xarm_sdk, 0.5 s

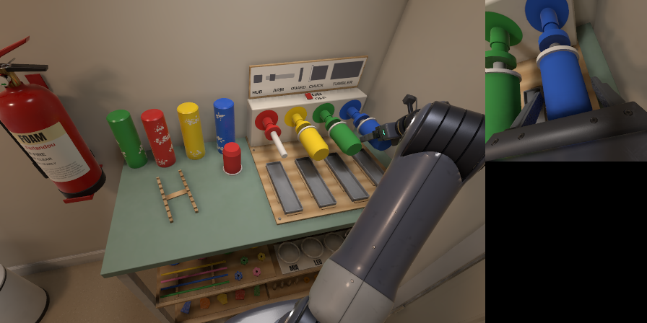R 556 -453 130, 64 0 -76, 1 -100 1, 86. Base. Head -12 44. Camera 21 135 637, 70 -15 -70, -21 -98 0
arm.set_servo_cartesian([556.2, -452.6, 130.2, 179.5, -40.1, 0.7])
arm.set_gripper_position(667)
base.move(0.0, 0.0, 0.0)
head.move(-12.1, 44.0)

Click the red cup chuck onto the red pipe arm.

arm.set_servo_cartesian([545.6, -428.1, 197.1, 167.4, -34.9, 13.7])
base.move(0.0, -0.1, 0.0)
